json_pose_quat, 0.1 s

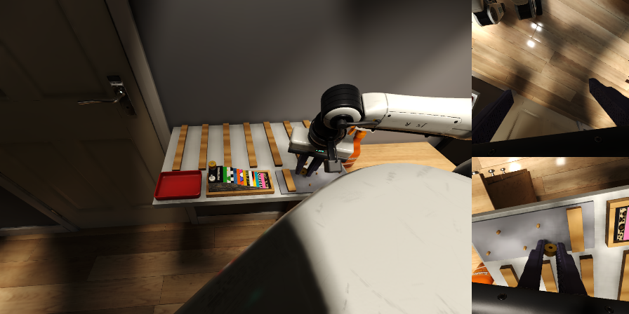R 272 -435 34, 15 -21 -97, 83 56 0, 20. L 405 246 254, 0 0 -100, 0 100 0, 128. Base. Head -40 46. Camera 131 -52 458, 53 -45 -72, -65 -76 0
{"right": {"position": [0.272, -0.435, 0.034], "rotation": [0.116, 0.465, 0.876, -0.060], "gripper": 0.020}, "left": {"position": [0.405, 0.246, 0.254], "rotation": [0.000, 0.000, 1.000, 0.000], "gripper": 0.128}, "base": [0.000, 0.000, 0.000], "head": [-0.706, 0.801]}

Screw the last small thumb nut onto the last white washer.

{"right": {"position": [0.270, -0.438, 0.037], "rotation": [0.049, 0.523, 0.850, -0.031], "gripper": 0.013}, "left": {"position": [0.405, 0.245, 0.254]}}
